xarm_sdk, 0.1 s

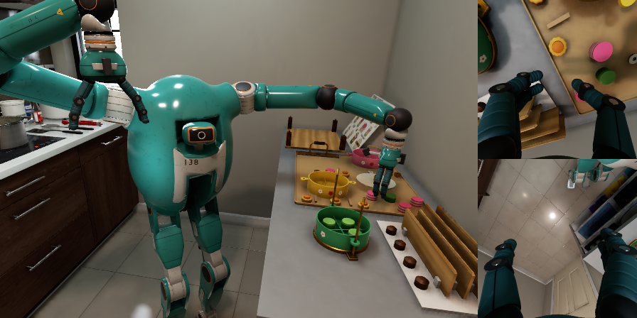R 288 -301 357, 0 0 -100, 0 100 0, 126, tips 0 -75 146, 12 74 147, -12 74 147. L 532 459 90, 0 0 -100, -31 95 0, 44, tips 0 31 146, 12 -30 147, -12 -30 147. Base. Camera 984 -420 519, -77 52 -36, 55 83 3
right.set_servo_cartesian([288.2, -300.8, 356.6, -179.9, -0.1, 180.0])
right.set_gripper_position(850)
right.move_thumb(0.0, -74.9, 145.6)
right.move_index(11.5, 73.6, 146.7)
right.move_middle(-11.5, 73.6, 146.7)
left.set_servo_cartesian([532.2, 459.2, 90.5, -179.9, 0.1, -161.8])
left.set_gripper_position(299)
left.move_thumb(0.0, 31.3, 145.6)
left.move_index(11.5, -30.2, 146.8)
left.move_middle(-11.5, -30.1, 146.9)
base.move(0.0, 0.0, 0.0)

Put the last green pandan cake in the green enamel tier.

right.set_servo_cartesian([288.5, -300.9, 356.5, -179.8, -0.1, 180.0])
left.set_servo_cartesian([519.1, 507.7, 79.5, -179.9, 0.1, -158.8])
left.move_thumb(0.0, 31.4, 145.6)
left.move_index(11.5, -30.3, 146.7)
left.move_middle(-11.5, -30.2, 146.9)
base.move(0.0, -0.1, 0.0)
